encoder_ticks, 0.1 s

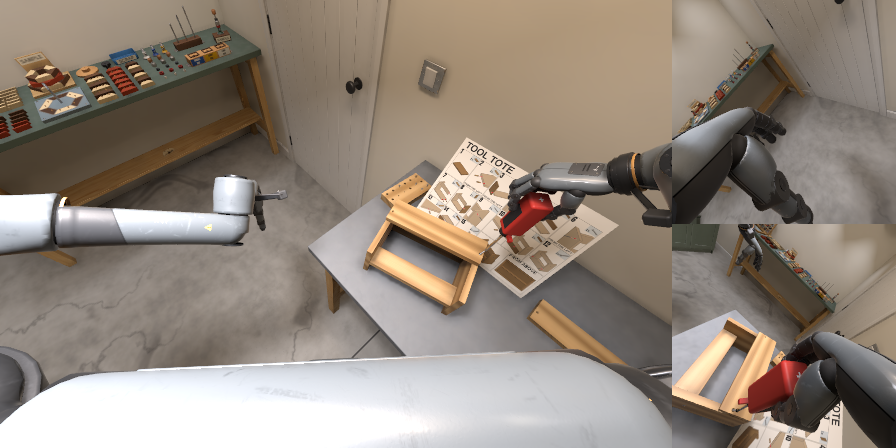R joints -22 58 31 125 89 -81 -34, 409 -416 351, 1 -2 -100, 70 72 -1, 36, tips 11 20 122, 26 73 125, 6 73 124, -14 43 57. L joints 62 67 -98 117 23 -64 110, 544 196 201, 0 1 -100, -95 -30 0, 96, tips 17 11 122, 29 -104 124, 6 -104 125, -18 -104 121. Torso joints 921. Base. Head -2 58. Camera 120 -4 782, 53 -2 -85, -4 -100 0
1798,2705,2406,3472,3063,1131,1664,36,11,20,122,26,73,125,6,73,124,-14,43,57,2754,2807,932,3381,2308,1322,3301,96,17,11,122,29,-104,124,6,-104,125,-18,-104,121,921,0,0,2048,2020,2705

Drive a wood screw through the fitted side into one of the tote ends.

1792,2701,2409,3482,3061,1131,1668,21,20,62,107,24,49,117,6,52,115,-13,43,57,2754,2807,932,3381,2307,1322,3301,96,17,11,122,29,-104,124,6,-104,124,-18,-105,121,921,0,0,2048,2020,2705
